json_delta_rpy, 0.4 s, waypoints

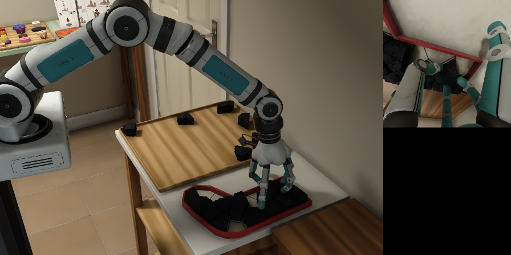R 702 -209 47, 10 -13 -99, 90 -40 14, 43, tips 0 -28 147, 105 -34 135, 18 25 147, -18 24 147, -109 -35 133. Base. Camera 217 -1089 849, 23 82 -52, 96 -29 -3

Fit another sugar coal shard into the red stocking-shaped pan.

{"arm": {"position": {"x": 1.5, "y": -0.9, "z": -2.7}, "rotation": {"roll": 0.0, "pitch": 0.0, "yaw": -0.5}, "grip": 0.26, "thumb": {"thumb_x": 0.0, "thumb_y": -0.1, "thumb_z": -0.5}, "index": {"index_x": 0.0, "index_y": -0.1, "index_z": -0.1}, "middle": {"middle_x": -0.9, "middle_y": -0.8, "middle_z": -0.9}, "ring": {"ring_x": 0.7, "ring_y": -1.1, "ring_z": -0.3}, "little": {"little_x": -0.5, "little_y": -0.1, "little_z": -0.4}}, "base": {"forward": -0.2, "left": -0.2, "turn_left": 0.0}}
